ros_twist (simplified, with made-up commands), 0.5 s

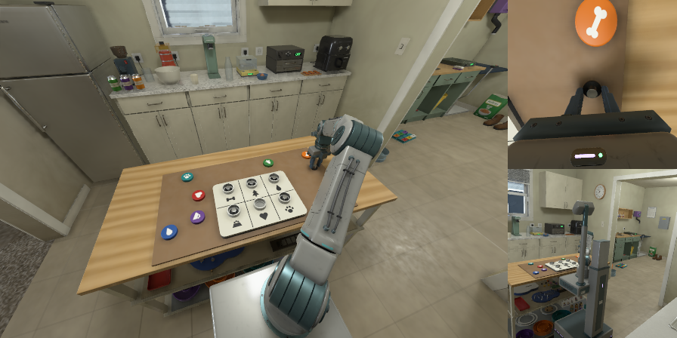R 550 -400 33, -1 1 -100, -2 -100 -1, 34. Base. Camera 2 125 651, 69 -22 -69, -30 -95 0

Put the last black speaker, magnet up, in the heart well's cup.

twist: {linear: {x: -0.004, y: 0.008, z: 0.009}, angular: {x: 0.00, y: 0.00, z: 0.00}}
gripper: {position: 0.000}
cmd_vel: {linear: {x: 0.000, y: 0.000}, angular: {z: 0.000}}
